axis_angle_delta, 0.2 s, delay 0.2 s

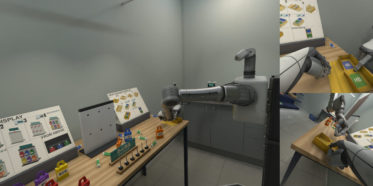R 645 -128 1, 1 14 -99, 11 98 14, 0, tips 27 85 102, 31 118 131, 5 43 70, -10 41 64. L 664 71 53, -6 -55 -83, -99 11 0, 0, tips 18 -47 134, 26 -58 136, 6 -54 135, -11 -45 66. Base. Camera 5 1235 553, 62 -76 -17, -78 -62 -7

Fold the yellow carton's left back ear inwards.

right position: -0.1 0.0 -0.3; rotation: -0.97 0.11 0.20 0.9; thumb: 0.0 -0.1 0.1; index: 0.0 -0.6 0.2; middle: 0.0 0.0 0.0; ring: 0.0 0.0 0.0
left position: -1.1 3.2 -2.5; rotation: -0.99 0.10 -0.03 12.4; gripper: 0.0; thumb: 0.1 -0.3 -0.1; index: 0.0 0.2 -0.1; middle: 0.1 0.1 0.0; ring: 0.0 0.0 0.0
base: 0.0 0.0 0.0
